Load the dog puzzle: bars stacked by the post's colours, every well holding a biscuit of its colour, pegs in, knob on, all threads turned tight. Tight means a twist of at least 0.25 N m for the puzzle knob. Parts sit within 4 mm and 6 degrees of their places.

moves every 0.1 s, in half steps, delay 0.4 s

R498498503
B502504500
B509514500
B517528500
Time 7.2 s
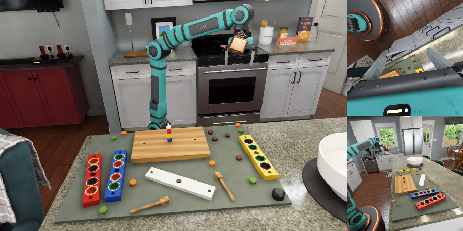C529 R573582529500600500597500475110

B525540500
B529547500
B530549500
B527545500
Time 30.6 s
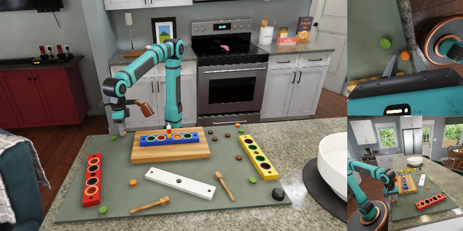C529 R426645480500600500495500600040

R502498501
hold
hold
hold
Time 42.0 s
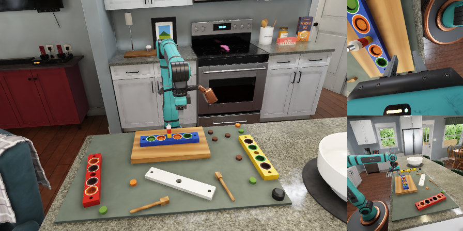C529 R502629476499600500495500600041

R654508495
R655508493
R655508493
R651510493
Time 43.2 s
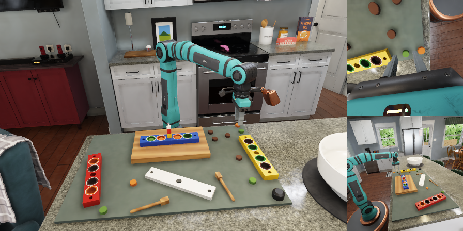C529 R566636474499600500494500600041

hold
hold
R499498502
hold
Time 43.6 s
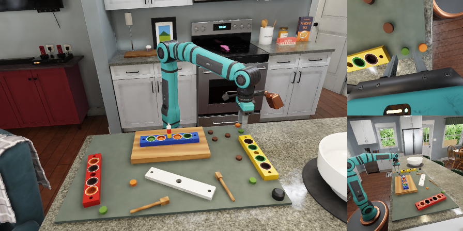C529 R568638474500600500494500600041

hold
R496498502
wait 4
R498512503
R498528503
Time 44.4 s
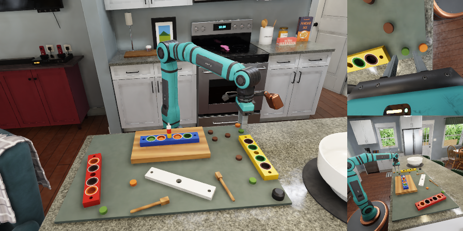C529 R567639474500600500494500600041

R497538505
R498538503
R498526503
hold
hold
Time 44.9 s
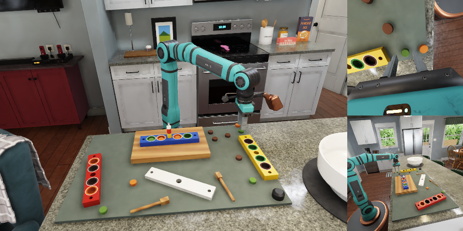C529 R567642474500600500494500600041

R499498502498502499482
hold
hold
R498498503500500500500
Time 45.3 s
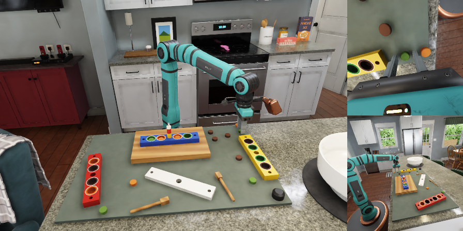C529 R567646474500600500494500600041

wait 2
R493472500
R481446496
R447430485
R411430474
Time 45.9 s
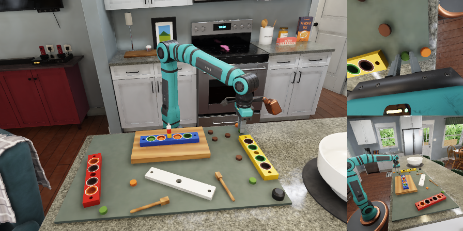C529 R567646474500600500495500600023

R379444464
R359456458
R350468457
R345472456
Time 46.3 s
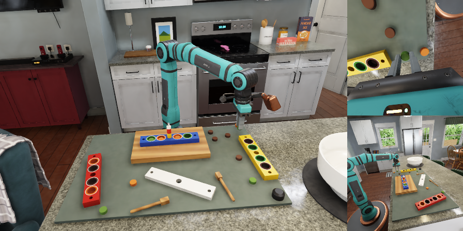C529 R561638472500600500494500600023

R344474455
R344476455
R345476453
R348480456
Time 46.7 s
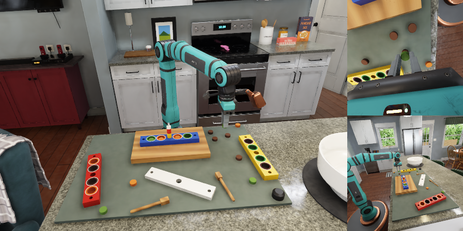C529 R540632465501600500494500600023

R364492461
R388508469
R426524480
R459534489
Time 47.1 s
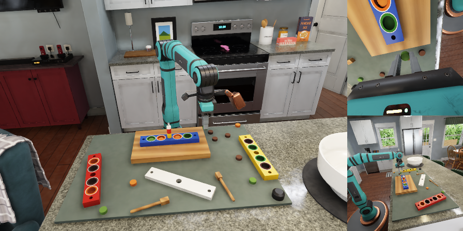C529 R517628458501600500495500600023

R483536496
R493534500
hold
R499512502
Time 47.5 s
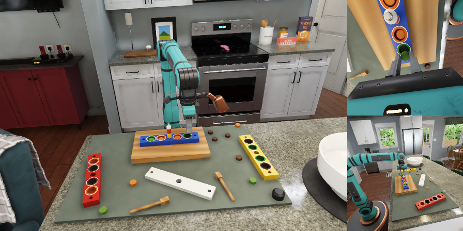C529 R503631454501600500494500600023

hold
R501500503
hold
hold
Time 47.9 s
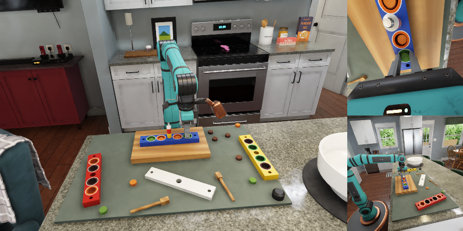C529 R502635453500600500495500600023

hold
R499498502
R499498502500500500509
hold
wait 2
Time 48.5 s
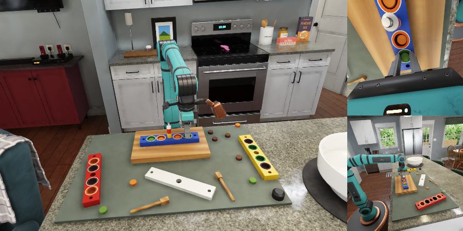C529 R502635453500600500495500600023

R502488501500504500500
R504470501500514500500
R518456495500530500500
R541450487500550500500
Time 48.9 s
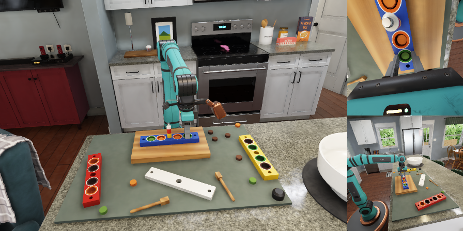C529 R502635453500600500495500600032

R571458474500562500500
R602474461500570500500
R624488455500574500540
R636500451498576499540
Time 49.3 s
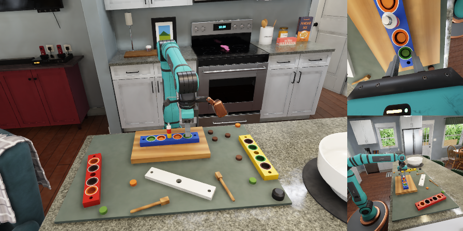C529 R504631453500600500507500600032

R639504450498578499530
R642506450498578499500
R640508449498578499500
R640506449498578499500
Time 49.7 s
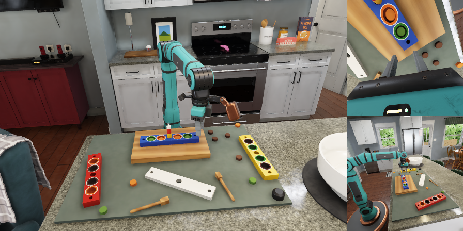C529 R521628446500600500543500590065

R640506449498578499500
R639506450498576499500
R632512453498574499500
R616522459500570500500
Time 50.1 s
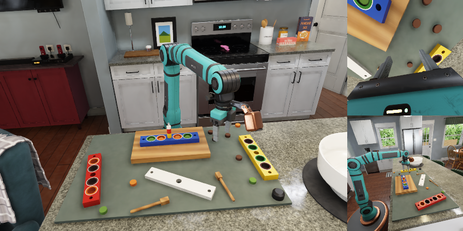C529 R543629438499600500576500565073

R587530470501560498500
R554536482501544498500
R527532492498528499500
hold
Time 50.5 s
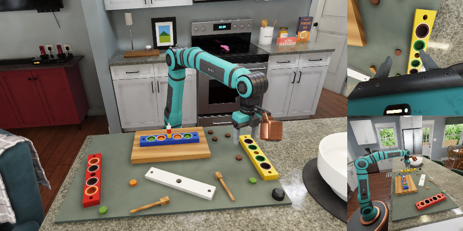C529 R563631431499600500595501531073

R502510501
hold
hold
hold
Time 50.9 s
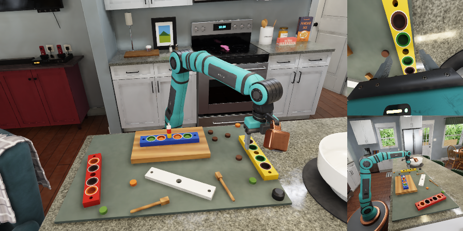C529 R570636428500600500599500511073

R498518503501502498500
R498538503
R499552502
R499552502
R499536502
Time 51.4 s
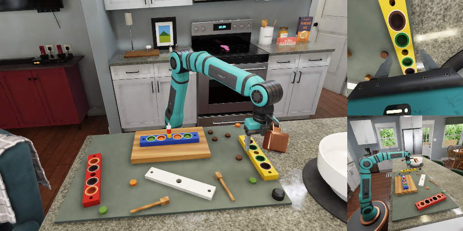C529 R570637428500600500599500511073

R498520503
hold
R498500503500500500474
hold
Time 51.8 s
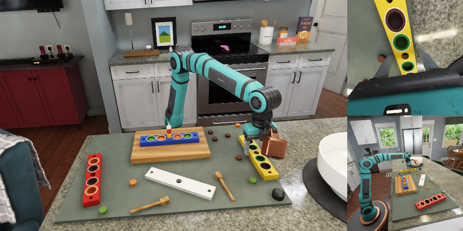C529 R570645428500600500600500510073

hold
hold
hold
R499496502500500500495
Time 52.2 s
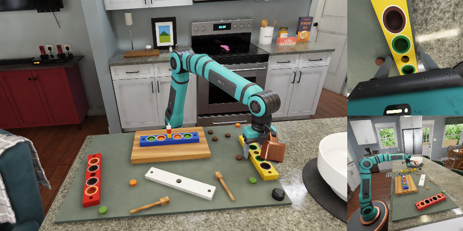C529 R570647428500600500600500510052

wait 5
R499494504
hold
hold
R498470503498494499500
R492446504498486499500
R469418510498468499500
R440404519500454500500
R409406527500444500500
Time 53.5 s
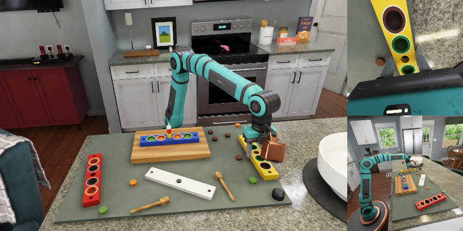C529 R570646428500600501599500510051

R386414535500442500500
R372424540500440500500
R367430541499440502500
R364432542499442502500
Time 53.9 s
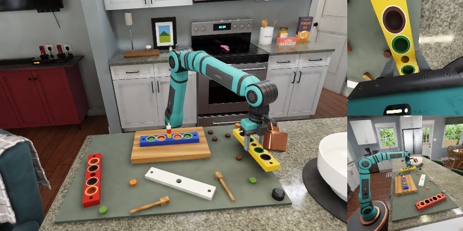C529 R565635429500600500597500526051

R364434542499444502500
R361436542500448500500
R361436542500452500500
R361438542500452500500
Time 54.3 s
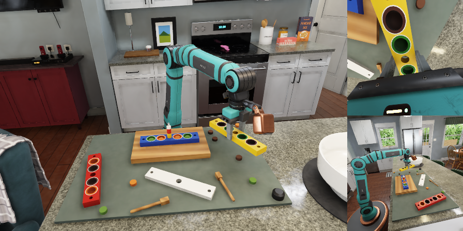C529 R544623435500600500581500558051

R360440544500450500500
R358446543501444503500
R358452543501438503500
R367464541501432503500
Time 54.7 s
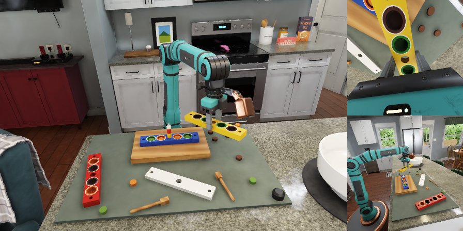C529 R523614441501600500563500578051

R376480538500428500500
R386504535500432500500
R395528532500438500500
R422544524501454503500
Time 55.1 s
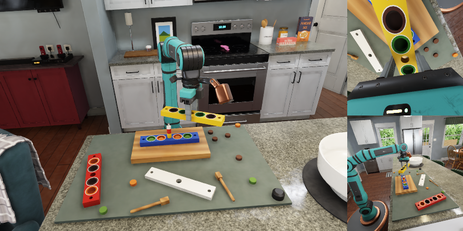C529 R502606447500600500536500593051

R453548516501468503500
R478540507
R492526504500490500500
hold
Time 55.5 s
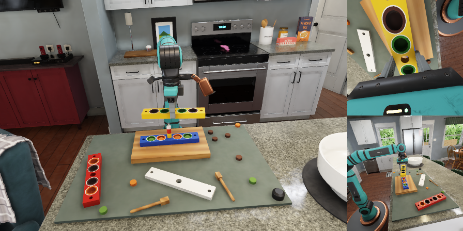C529 R486609452501600500502500600051

hold
hold
hold
hold
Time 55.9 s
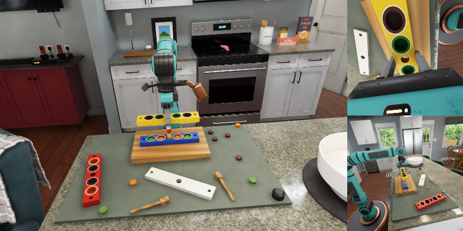C529 R483614453500600500494500600051

hold
R501498503
R502498501
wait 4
R501512503500502500500
R501524503
R501534503
